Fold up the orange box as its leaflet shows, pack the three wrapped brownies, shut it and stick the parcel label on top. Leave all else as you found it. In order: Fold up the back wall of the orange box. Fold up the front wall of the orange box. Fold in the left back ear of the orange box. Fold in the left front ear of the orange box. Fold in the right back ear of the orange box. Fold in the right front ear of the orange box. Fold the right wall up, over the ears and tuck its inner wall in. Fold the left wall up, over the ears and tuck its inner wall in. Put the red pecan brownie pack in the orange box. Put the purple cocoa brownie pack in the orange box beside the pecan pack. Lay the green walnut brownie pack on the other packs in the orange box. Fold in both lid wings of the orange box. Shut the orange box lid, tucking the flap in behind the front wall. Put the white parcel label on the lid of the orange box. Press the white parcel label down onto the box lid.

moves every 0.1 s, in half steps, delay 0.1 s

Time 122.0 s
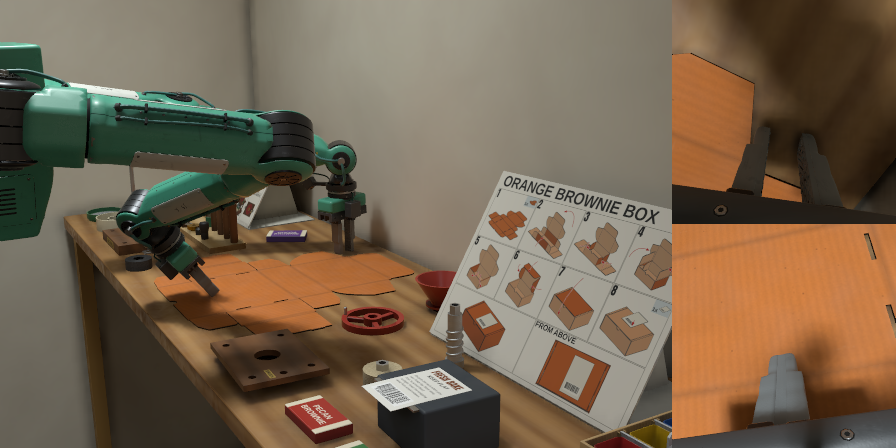C514 R437624621554579529546500411000e475544556 L499627692502600501571498570024e409546682

hold
L498508501
hold
hold
R500522500 L494504499500504500500
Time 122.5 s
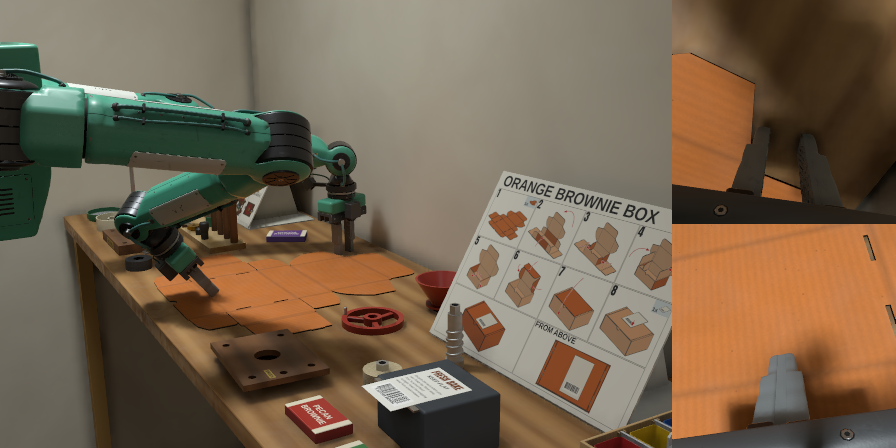C514 R437624621555578529546500411000e475544556 L499627692502600501571498570024e409547681

R500520500 L489502498500508500500
L485500496502508499500
L479500495
L482494495497502499500
L484486494494500502500
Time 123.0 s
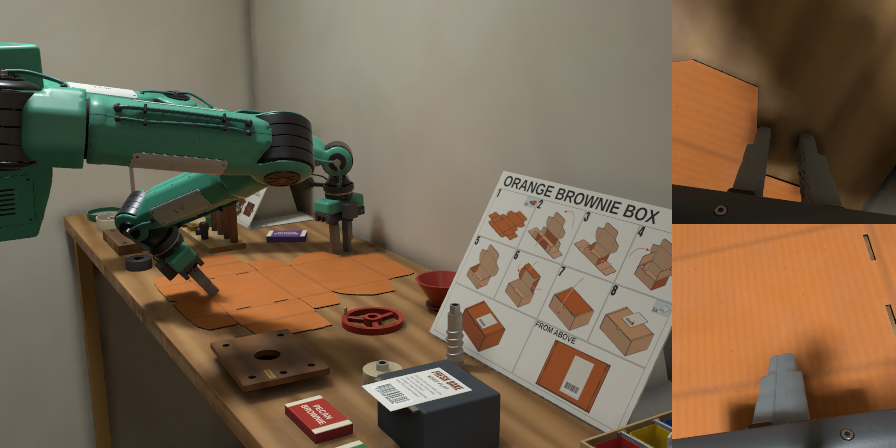C514 R437624620554579529546500411000e475544556 L497627692503600502574496567023e406545687

L489468491490502500500
L488454489486504497500
L480442485482506495500
L470434481480510492500
L460432476480514492500
